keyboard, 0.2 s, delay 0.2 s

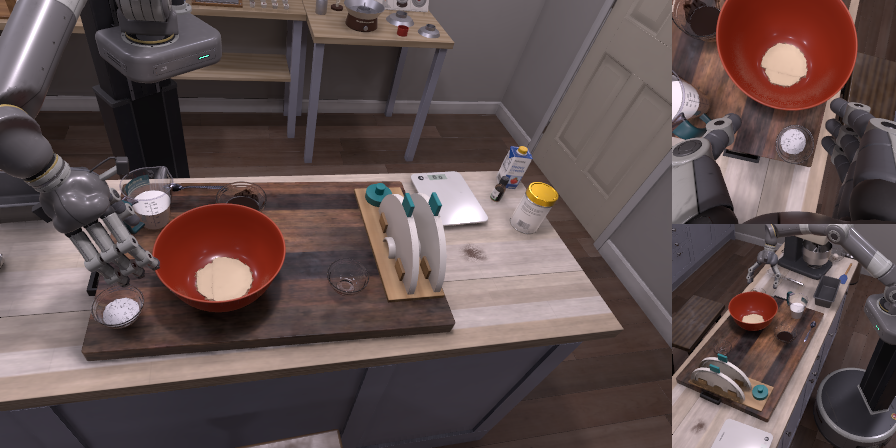R -297 650 539, 45 89 9, 36 -8 -93, 117, tips 0 -71 176, 30 69 178, 0 69 178, -30 69 178. Base. Camera 852, 9 72 69, 99 -12 0

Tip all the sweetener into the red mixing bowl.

> a12 f17 s18 i2 e7
